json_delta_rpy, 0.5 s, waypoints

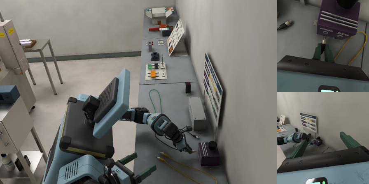R 330 -338 432, 86 50 -7, 50 -82 29, 110. L 626 0 53, 54 -9 -83, -15 -99 1, 13. Base. Camera 301 -937 1163, 5 82 -57, 99 -12 -9

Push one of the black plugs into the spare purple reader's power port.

{"left": {"position": {"x": 11.9, "y": -1.5, "z": 2.0}, "rotation": {"roll": 0.0, "pitch": 0.0, "yaw": -0.1}, "grip": 0.00}, "base": {"forward": -0.1, "left": 0.1, "turn_left": 0.0}}
